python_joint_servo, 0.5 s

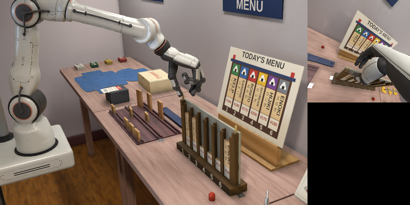R joints 25 6 103 3 39 -29, 635 -210 259, 3 -1 -100, 97 -24 3, 27, tips 21 43 177, 34 90 178, 9 90 178, -14 57 93, -31 56 85. Torso joints 480. Base. Camera 25 -1405 732, 34 87 -36, 92 -39 -8
arm.servo_j([0.429, 0.101, 1.801, 0.045, 0.677, -0.507])
arm.gripper.move(0.027)
arm.move_thumb(0.021, 0.043, 0.177)
arm.move_index(0.034, 0.090, 0.178)
arm.move_middle(0.009, 0.090, 0.178)
arm.move_ring(-0.014, 0.057, 0.093)
arm.move_little(-0.031, 0.056, 0.085)
torso.move(0.480)
base.move(0.000, 0.000, 0.000)

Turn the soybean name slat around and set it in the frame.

arm.servo_j([0.222, 0.037, 1.851, -0.606, 0.781, 0.430])
arm.move_thumb(0.021, 0.042, 0.177)
arm.move_little(-0.030, 0.056, 0.085)
